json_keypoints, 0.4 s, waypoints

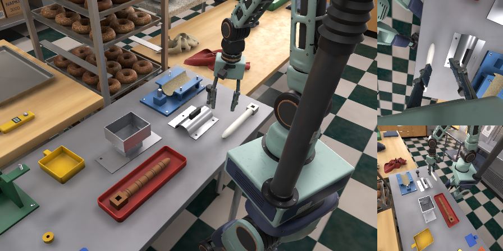R 337 -4 121, -1 2 -100, 63 78 1, 56. Base. Camera -368 606 822, 63 -41 -66, -52 -86 5
{"arm": {"points": [337.6, -5.5, 241.2, 313.1, -33.0, 120.9, 360.6, 25.8, 121.6]}, "base": [0.0, 0.0, 0.000]}

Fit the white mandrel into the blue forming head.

{"arm": {"points": [353.5, -120.5, 239.4, 317.9, -134.3, 119.5, 388.0, -105.8, 119.4]}, "base": [-0.2, 0.1, 0.000]}
